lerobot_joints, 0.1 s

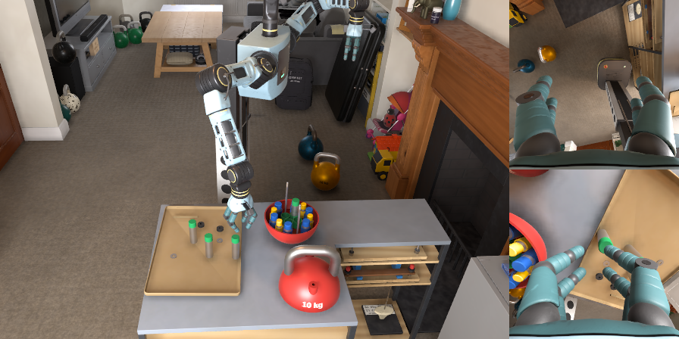R joints 44 115 -105 95 -65 34 -80, 135 -619 152, 0 1 -100, -72 -69 -1, 26, tips 18 -21 131, 19 21 131, -19 21 131, -19 -21 131. L joints 150 67 -125 119 120 -99 138, 367 271 506, 0 0 -100, 0 -100 0, 112, tips 19 66 131, 19 -66 131, -19 -66 131, -19 66 131. Torso joints 771. Base. Camera 504 -1710 1158, -24 80 -56, 96 30 2
{"right_j1.pos": 44.3, "right_j2.pos": 114.9, "right_j3.pos": -104.6, "right_j4.pos": 95.1, "right_j5.pos": -65.0, "right_j6.pos": 34.5, "right_j7.pos": -80.0, "right_grip.pos": 23, "right_thumb_x.pos": 18.3, "right_thumb_y.pos": -21.0, "right_thumb_z.pos": 131.0, "right_index_x.pos": 18.6, "right_index_y.pos": 21.3, "right_index_z.pos": 131.0, "right_middle_x.pos": -18.6, "right_middle_y.pos": 20.8, "right_middle_z.pos": 130.9, "right_ring_x.pos": -18.6, "right_ring_y.pos": -20.5, "right_ring_z.pos": 130.7, "left_j1.pos": 150.4, "left_j2.pos": 66.5, "left_j3.pos": -124.6, "left_j4.pos": 119.4, "left_j5.pos": 119.6, "left_j6.pos": -99.0, "left_j7.pos": 138.2, "left_grip.pos": 100, "left_thumb_x.pos": 18.6, "left_thumb_y.pos": 66.1, "left_thumb_z.pos": 131.0, "left_index_x.pos": 18.6, "left_index_y.pos": -66.1, "left_index_z.pos": 131.0, "left_middle_x.pos": -18.6, "left_middle_y.pos": -66.1, "left_middle_z.pos": 131.0, "left_ring_x.pos": -18.6, "left_ring_y.pos": 66.1, "left_ring_z.pos": 131.0, "t1.pos": 770.6, "forward.pos": 0.0, "left.pos": 0.0, "turn_left.pos": 0.0}

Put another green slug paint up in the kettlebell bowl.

{"right_j1.pos": 47.1, "right_j2.pos": 109.9, "right_j3.pos": -111.7, "right_j4.pos": 87.8, "right_j5.pos": -59.2, "right_j6.pos": 30.8, "right_j7.pos": -86.0, "right_grip.pos": 23, "right_thumb_x.pos": 18.3, "right_thumb_y.pos": -21.1, "right_thumb_z.pos": 130.9, "right_index_x.pos": 18.6, "right_index_y.pos": 21.4, "right_index_z.pos": 131.0, "right_middle_x.pos": -18.6, "right_middle_y.pos": 20.9, "right_middle_z.pos": 130.8, "right_ring_x.pos": -18.6, "right_ring_y.pos": -20.1, "right_ring_z.pos": 130.6, "left_j1.pos": 150.4, "left_j2.pos": 66.5, "left_j3.pos": -124.6, "left_j4.pos": 119.4, "left_j5.pos": 119.6, "left_j6.pos": -99.1, "left_j7.pos": 138.2, "left_grip.pos": 100, "left_thumb_x.pos": 18.6, "left_thumb_y.pos": 66.1, "left_thumb_z.pos": 131.0, "left_index_x.pos": 18.6, "left_index_y.pos": -66.1, "left_index_z.pos": 131.0, "left_middle_x.pos": -18.6, "left_middle_y.pos": -66.1, "left_middle_z.pos": 131.0, "left_ring_x.pos": -18.6, "left_ring_y.pos": 66.1, "left_ring_z.pos": 131.0, "t1.pos": 770.7, "forward.pos": 0.1, "left.pos": 0.1, "turn_left.pos": 0.0}
